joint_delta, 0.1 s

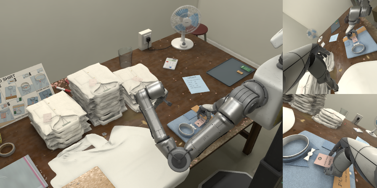R joints 7 12 -69 111 -22 -82 80, 392 58 48, 0 21 -98, 100 -6 -1, 28, tips 13 18 134, 16 78 135, 7 47 78, -11 44 69. L joints 4 52 25 114 -94 94 126, 447 399 342, 23 7 -97, -39 92 -3, 104, tips 9 10 133, 25 -112 135, 6 -113 135, -11 -113 131. Torso joints 823. Base. Camera -369 1155 1373, 60 -47 -65, -61 -79 0

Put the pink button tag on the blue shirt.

R498500502499496503504498t500501500i500498499m500500500r500500500 Lt500500500i500500500m500500500r500500500
